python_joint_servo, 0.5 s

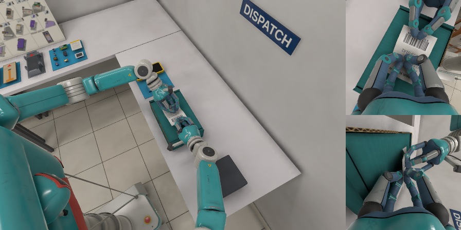R joints 71 18 -91 54 7 27 113, 558 96 97, 18 93 -31, 74 8 67, 0, tips 0 -6 123, 7 0 123, 0 7 122, -6 0 124. L joints 45 32 -27 72 -101 73 -98, 573 162 90, 17 -65 -74, -55 -68 47, 8, tips 0 11 123, 11 0 123, 0 -10 123, -10 0 122. Torso joints 472. Base. Camera 346 -222 792, 25 44 -86, 81 -58 -6
right.servo_j([1.239, 0.319, -1.580, 0.943, 0.115, 0.468, 1.975])
right.gripper.move(0.000)
right.move_thumb(0.000, -0.006, 0.123)
right.move_index(0.007, 0.000, 0.123)
right.move_middle(0.000, 0.007, 0.122)
right.move_ring(-0.006, 0.000, 0.124)
left.servo_j([0.778, 0.555, -0.475, 1.251, -1.764, 1.274, -1.710])
left.gripper.move(0.008)
left.move_thumb(0.000, 0.011, 0.123)
left.move_index(0.011, 0.000, 0.123)
left.move_middle(0.000, -0.010, 0.123)
left.move_ring(-0.010, 0.000, 0.122)
torso.move(0.472)
base.move(0.000, 0.000, 0.000)

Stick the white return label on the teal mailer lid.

right.servo_j([1.241, 0.308, -1.582, 0.927, 0.115, 0.474, 1.978])
right.move_thumb(0.000, 0.007, 0.115)
right.move_index(-0.011, 0.001, 0.110)
right.move_middle(-0.001, -0.009, 0.111)
right.move_ring(0.016, 0.000, 0.108)
left.servo_j([0.781, 0.544, -0.486, 1.259, -1.774, 1.265, -1.692])
left.gripper.move(0.009)
left.move_index(0.011, 0.000, 0.124)
left.move_middle(0.000, -0.012, 0.124)
left.move_ring(-0.013, 0.000, 0.124)
